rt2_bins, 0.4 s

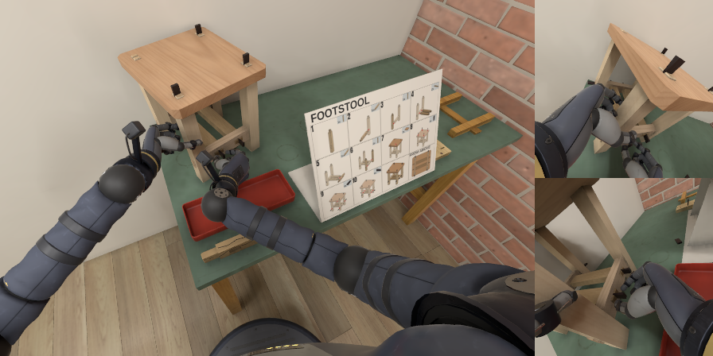R 621 -7 81, 83 34 -44, 38 -93 -1, 10, tips 15 29 124, 15 65 126, 6 43 74, -10 40 66, -21 39 60. L 618 65 182, 43 -80 -42, -88 -47 0, 37, tips 15 -11 124, 15 -82 126, 6 -44 74, -10 -41 64, -22 -39 59. Base. Head -14 54. Camera 122 -17 626, 58 -14 -80, -24 -97 0

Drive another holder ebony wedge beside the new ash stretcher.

0 114 120 130 127 129 129 227 128 128 128 128 128 128 128 128 128 128 128 128 128 128 128 120 144 136 128 128 128 157 128 128 128 128 128 128 128 128 128 128 128 129 129 128 129 128 128 128 128 128
